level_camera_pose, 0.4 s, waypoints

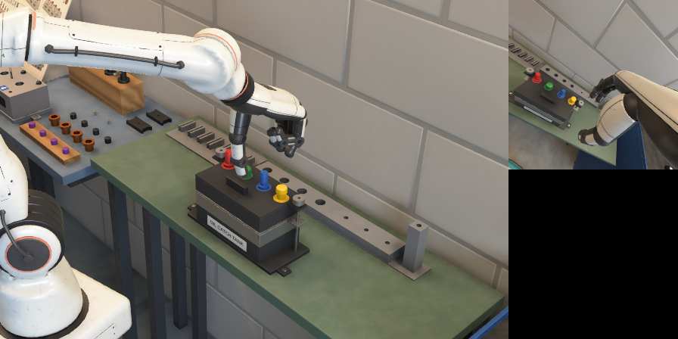R 36 767 1231, 5 100 3, 74 -6 67, 90, tips 22 11 177, 34 122 178, 9 122 178, -14 57 93, -30 55 85. Base. Camera 1059, 1 54 84, 100 -2 0
R509692558505600503574494567090t500500500i500500500m500500500r500500500l500500500 B500500500

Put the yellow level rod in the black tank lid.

done
